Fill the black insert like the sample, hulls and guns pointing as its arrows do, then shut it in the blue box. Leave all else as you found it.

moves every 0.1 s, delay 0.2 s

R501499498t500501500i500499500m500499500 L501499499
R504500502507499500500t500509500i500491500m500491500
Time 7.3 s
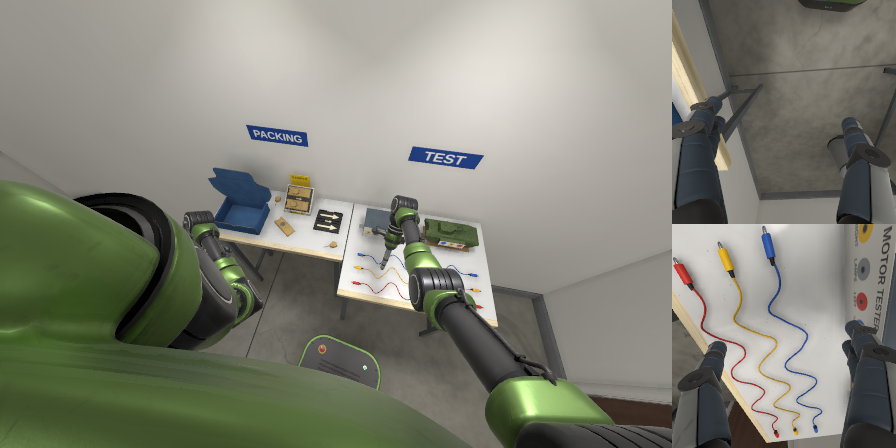C557 R554715355500600500535500594126t500425646i512574647m488574647e558631289 L378715340500600500465500406126t500575645i512426647m488426647e436652287

R510502507517497500500t500512500i500488500m500488500
R516502498523492500500t500511500i500489500m500489500
R522498481524486500500t500510499i500490499m500490499
R525495465523482499500t500511500i500489500m500489500
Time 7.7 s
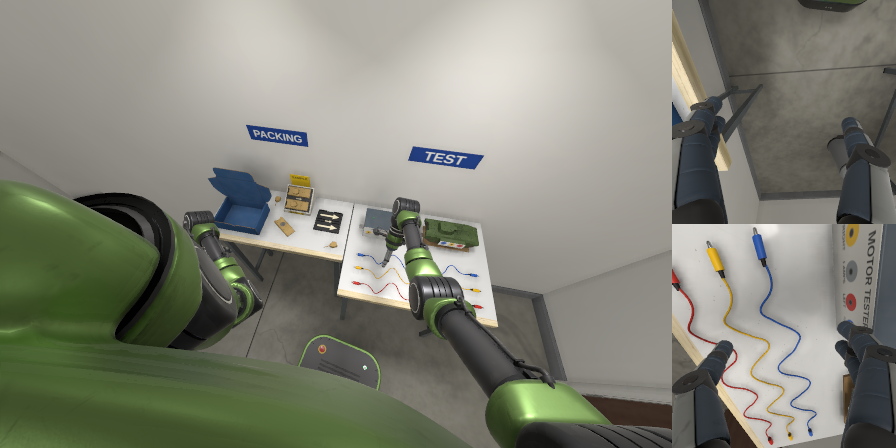C557 R556716357500599511533490594112t500435646i512564647m488564647e559635285 L378716339500600500465500406126t500575645i512426647m488426647e436652287

R531493453520475498500t500511500i500489500m500489500
R540493445515467496500t500512500i500488500m500488500
R548493441509459494500t500502500i500498500m500498500 L500499499
R554494442503455493500t500511500i500492500m500492500
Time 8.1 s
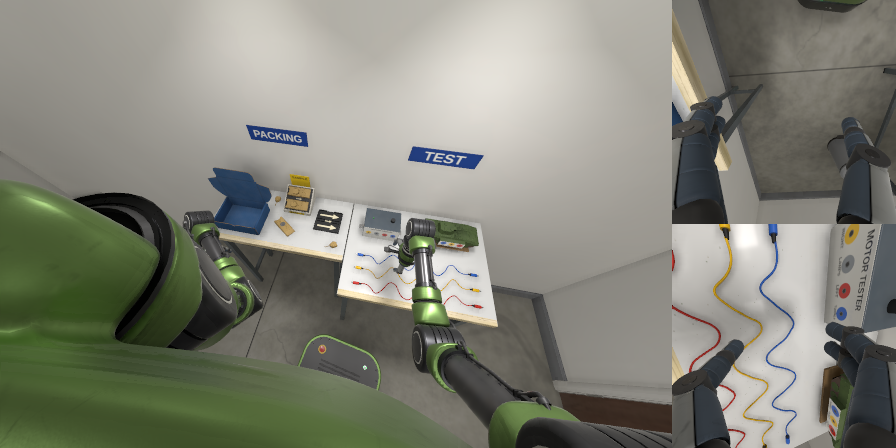C557 R565714346494593536510464593088t500447646i512552647m488552647e560650260 L378715340500600500465500406126t500575645i512426647m488426647e436652288

R556494444500453491500t500501500i500499500m500499500
R556494445500453488500t500511500i500492500m500492500
R554494446499453485500t500500499i500499500m500499500
R553494446496454483500t500508499i500494500m500494500
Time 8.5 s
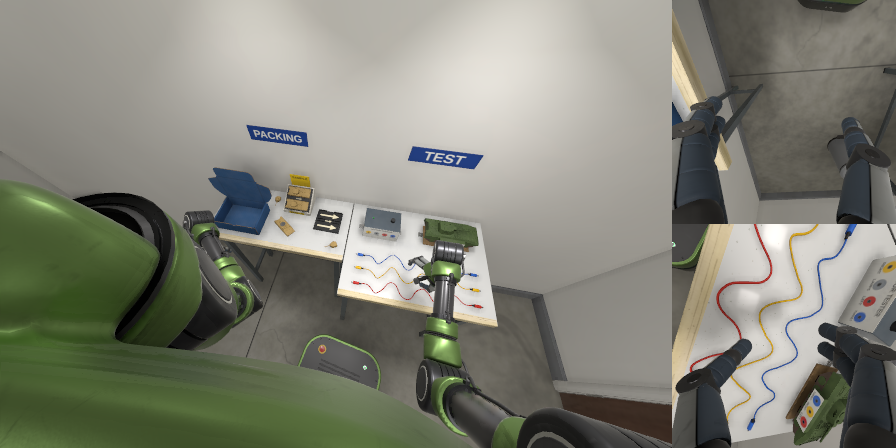C557 R583712327482592535458460582074t500455646i512545647m488545647e561655241 L378715340500600500465500406126t500575645i512426647m488426647e436652288

R552494448491455481500t500497500i500501500m500501500
R551495450486458479500
R544495457484464481500
R536496466484472484500
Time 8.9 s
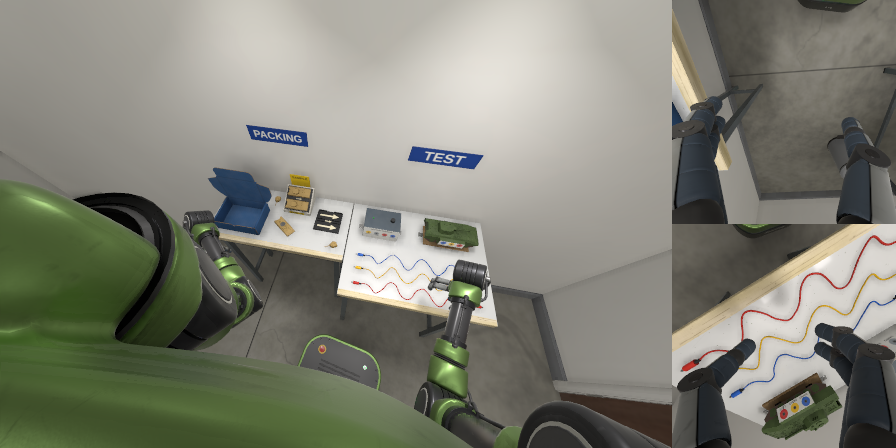C557 R602710308485597520415477547067t500458645i512542647m488542647e558656229 L378715340500600500465500406126t500575645i512426647m488426647e436652288

R524497478488482489500
hold
R505500495498497497500
hold
